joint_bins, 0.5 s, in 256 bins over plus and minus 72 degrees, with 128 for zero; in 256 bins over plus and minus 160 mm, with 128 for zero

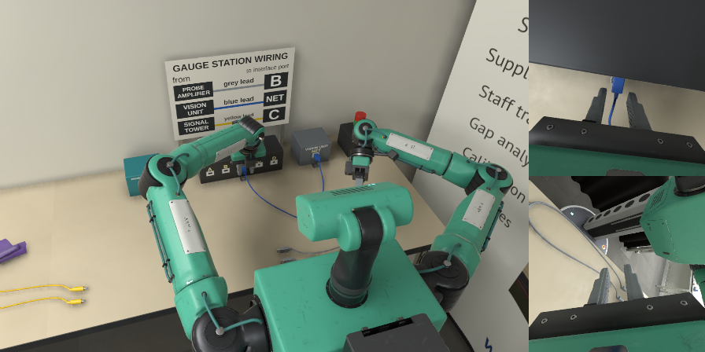R joints 91 56 -84 104 -35 107 4, 426 -240 1012, -73 35 -59, -46 39 80, 23. L joints 106 10 -112 69 -80 70 -123, 738 14 922, 23 0 -97, 0 -100 0, 32. Torso joints 536. Base. Camera -353 315 1927, 70 -24 -67, -29 -96 3

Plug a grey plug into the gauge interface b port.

134 101 125 142 94 117 133 53 141 151 127 159 131 132 133 74 128 128 128 128
